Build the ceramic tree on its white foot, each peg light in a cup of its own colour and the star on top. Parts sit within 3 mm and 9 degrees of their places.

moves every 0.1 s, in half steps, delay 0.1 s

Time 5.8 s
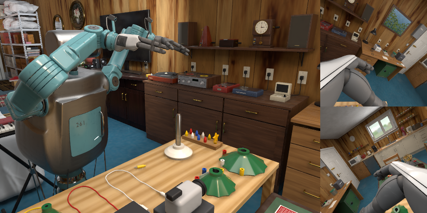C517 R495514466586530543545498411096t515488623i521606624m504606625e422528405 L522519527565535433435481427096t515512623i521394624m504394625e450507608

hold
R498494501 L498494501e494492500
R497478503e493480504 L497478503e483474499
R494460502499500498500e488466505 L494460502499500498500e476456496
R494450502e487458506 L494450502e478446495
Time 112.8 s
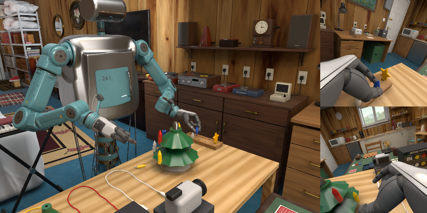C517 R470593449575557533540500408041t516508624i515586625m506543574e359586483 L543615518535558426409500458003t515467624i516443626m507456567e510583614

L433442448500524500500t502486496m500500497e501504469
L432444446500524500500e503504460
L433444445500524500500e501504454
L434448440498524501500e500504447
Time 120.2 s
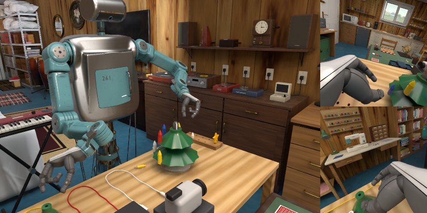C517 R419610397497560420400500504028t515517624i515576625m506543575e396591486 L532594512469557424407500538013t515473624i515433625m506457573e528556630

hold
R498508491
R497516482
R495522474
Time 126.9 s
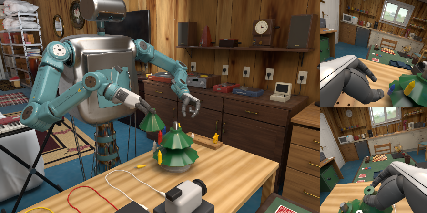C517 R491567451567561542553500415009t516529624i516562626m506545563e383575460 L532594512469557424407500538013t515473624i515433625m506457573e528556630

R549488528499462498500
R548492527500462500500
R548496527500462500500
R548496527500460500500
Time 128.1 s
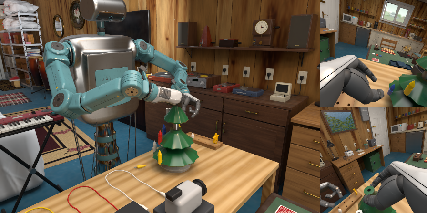C517 R514567466526561575595500467009t516529624i516562626m506545563e413563457 L532594512469557424407500538013t515473624i515433625m506457573e528556630

R500500500
R500500500
R498508501500502500500
R498518504500504500500
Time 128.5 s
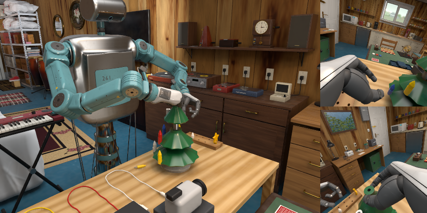C517 R514567466526561575595500468009t516529624i516562626m506545563e413563457 L532594512469557424407500538013t515473624i515433625m506457573e528556630

R498524504
R500526500
R500526500
R500524500
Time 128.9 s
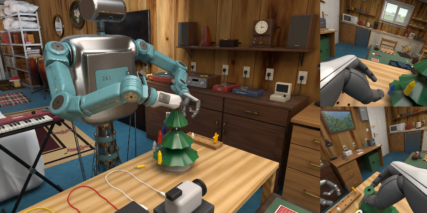C517 R514572467527561575594500466009t516529624i516562626m506545563e412566458 L532594512469557424407500538013t515473624i515433625m506457573e528556630

R500520500
R500516500
hold
R500502500
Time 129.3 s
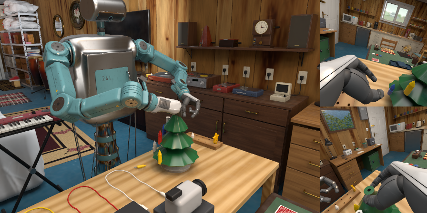C517 R514577467527561575594500466009t516529624i516562626m506545563e411567460 L532594512469557424407500538013t515473624i515433625m506457573e528556630

hold
hold
Rt501510498i501489497
Rt499500500i500500501
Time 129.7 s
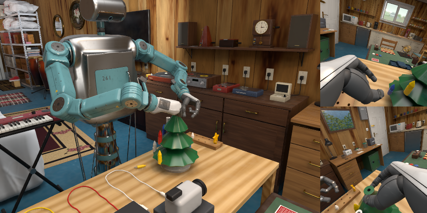C517 R514577467527561575594500466009t516529624i516562625m506545563e411567460 L532594512469557424407500538013t515473624i515433625m506457573e528556630

Rt500499500i500501500
R500502500t500499500i500502500
Rt500499499i500502499
Rt500498500i500503500
Rt500492500i500509500m500499504
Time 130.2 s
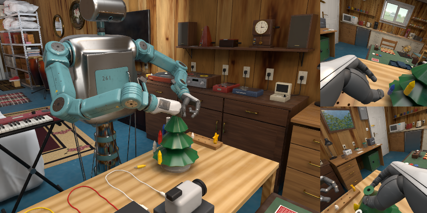C517 R514577467527561575594500466013t516526625i516565626m506545563e411567460 L532594512469557424407500538013t515473624i515433625m506457573e528556630

Rt499491500i499509500m500498507
Rt499495500m500498508
Rm500500506
Rm500501505
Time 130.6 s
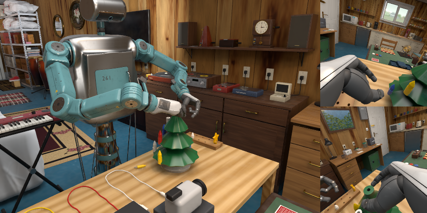C517 R514577467527561575594500466023t516519624i515573626m506543568e411567460 L532594512469557424407500538013t515473624i515433625m506457573e528556630

hold
R499496496 L501506504500498500500
R495488486 L501514512500492500500
R488482474500502500500 L504524525500484500500
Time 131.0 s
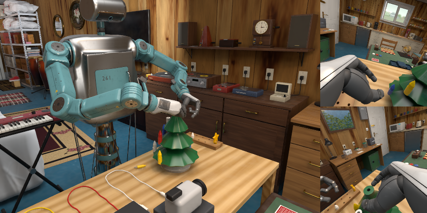C517 R514577467527561575594500466025t515519624i515575626m506543574e411567459 L532594513469557424407500537013t515473624i515433625m506457573e528557630

R479478463500504500500 L503534538500474500500
R465486461502512499500 L504544545500468500500
R448508471502524499500 L506552551500464500500
R437528480502532499500 L507554555500464500500
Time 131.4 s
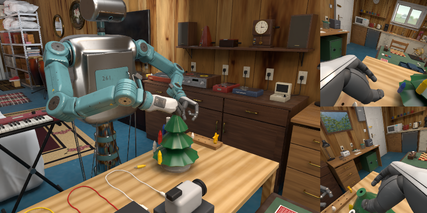C517 R510573460530561574592500462025t515519624i515575626m506544574e407566457 L533602520483557420402500521013t515473624i515433625m506457573e522562635

R434534485502534499500 L507554555500462500500e459532519
R435534487502534499500 L506552551500464500500
R438534487502534499500 L505548544500468500500
R438536487502534499500 L504536535500474500500
